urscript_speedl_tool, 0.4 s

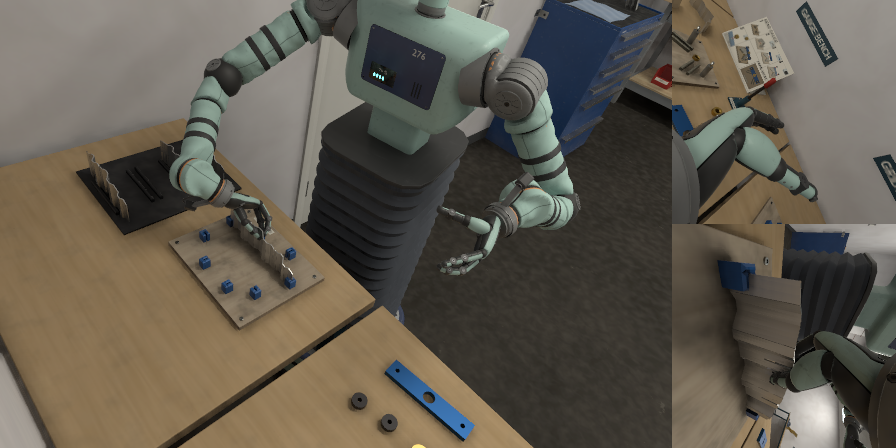R -43 794 790, 53 64 -55, 70 4 71, 0, tips 13 33 105, 19 43 104, 4 43 102. L 272 531 571, -99 -8 -7, -3 -39 92, 81, tips 13 10 103, 18 -89 104, 3 -89 105. Base. Camera 854, 11 68 73, 99 -17 0

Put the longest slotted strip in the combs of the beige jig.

speedl(in_tool([-0.030, -0.002, -0.026, 0.00, 0.00, 0.00]), a=5) # right
rq_move(255) # right
set_thumb([0.000, -0.026, 0.009]) # right
set_index([0.004, 0.022, 0.010]) # right
set_middle([0.000, 0.013, 0.005]) # right
speedl(in_tool([0.000, 0.000, 0.000, 0.00, 0.00, 0.00]), a=5) # left
rq_move(0) # left
set_thumb([0.000, 0.000, 0.000]) # left
set_index([0.000, 0.000, 0.000]) # left
set_middle([0.000, 0.000, 0.000]) # left
set_base([0.000, 0.000, 0.000])
